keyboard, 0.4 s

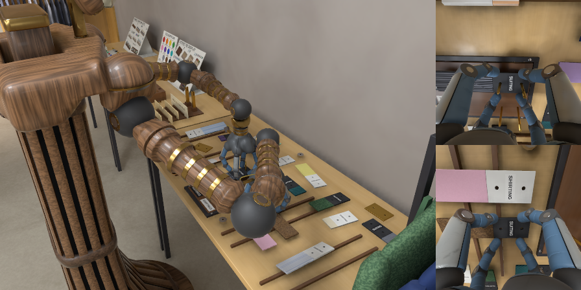R 141 898 1111, 0 100 0, 30 0 95, 66, tips 0 -43 178, 43 -3 178, -3 42 178, -44 3 178. L 56 881 1339, -3 100 2, 29 -1 96, 65, tips 0 43 178, 44 5 178, -3 -42 178, -43 -4 178. Base. Camera 928, -2 49 87, 100 4 0

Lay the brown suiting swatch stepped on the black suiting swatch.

R> x15 L> f14 k1 x14
